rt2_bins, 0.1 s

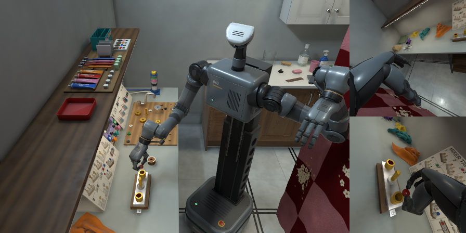R 565 -200 116, 1 1 -100, 100 4 1, 8, tips 17 29 108, 25 62 109, 6 44 65, -13 42 58. L 266 441 545, 0 0 -100, -100 0 0, 96, tips 17 13 122, 29 -106 123, 6 -107 125, -18 -107 121. Base. Camera 1124 594 1158, -58 -56 -60, -69 72 0

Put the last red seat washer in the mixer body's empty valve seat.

0 128 128 125 128 128 128 255 128 128 128 128 128 128 128 128 128 128 128 128 128 128 128 128 128 128 0 128 128 128 128 128 128 128 128 128 128 128 128 128 128 128
